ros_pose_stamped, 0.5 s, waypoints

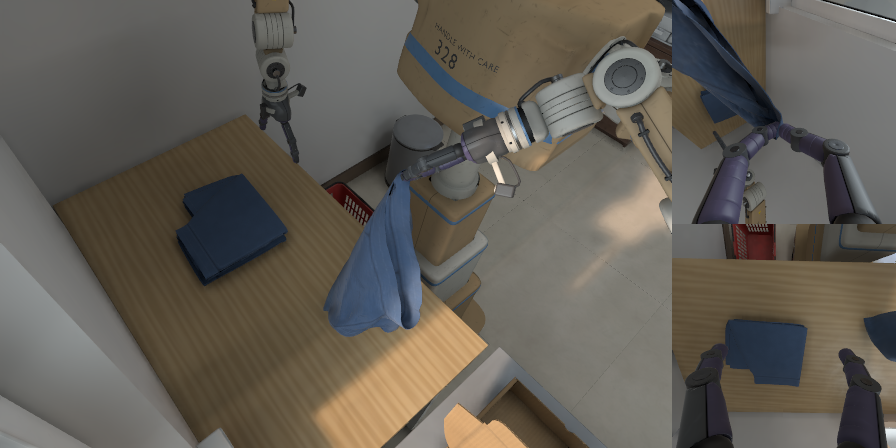R 360 -317 309, 0 0 -100, 0 100 0, 126, tips 0 -74 146, 0 74 147. L 421 147 627, 65 -49 -58, 72 17 67, 0, tips 0 1 141, 0 -9 147. Base. Camera 833 445 1157, -40 -44 -80, -78 63 4
right_pose: {position: {x: 0.3602, y: -0.3169, z: 0.3091}, orientation: {x: -0.001, y: -1.000, z: 0.000, w: 0.002}}
right_gripper: {position: 0.1261}
right_thumb: {thumb_x: 0.0000, thumb_y: -0.0744, thumb_z: 0.1461}
right_index: {index_x: 0.0000, index_y: 0.0736, index_z: 0.1467}
left_pose: {position: {x: 0.4214, y: 0.1469, z: 0.6272}, orientation: {x: 0.639, y: 0.617, z: 0.071, w: 0.453}}
left_gripper: {position: 0.0000}
left_thumb: {thumb_x: 0.0000, thumb_y: 0.0014, thumb_z: 0.1406}
left_index: {index_x: 0.0000, index_y: -0.0086, index_z: 0.1473}
base: {forward: 0.0000, left: 0.0000, turn_left: 0.000}

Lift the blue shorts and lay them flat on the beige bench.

right_pose: {position: {x: 0.3604, y: -0.3174, z: 0.3103}, orientation: {x: 0.000, y: -1.000, z: -0.001, w: 0.001}}
left_pose: {position: {x: 0.4210, y: 0.1472, z: 0.6396}, orientation: {x: 0.639, y: 0.618, z: 0.072, w: 0.453}}
left_thumb: {thumb_x: 0.0000, thumb_y: -0.0200, thumb_z: 0.1267}
left_index: {index_x: 0.0000, index_y: 0.0367, index_z: 0.1100}
base: {forward: 0.0001, left: -0.0001, turn_left: 0.000}
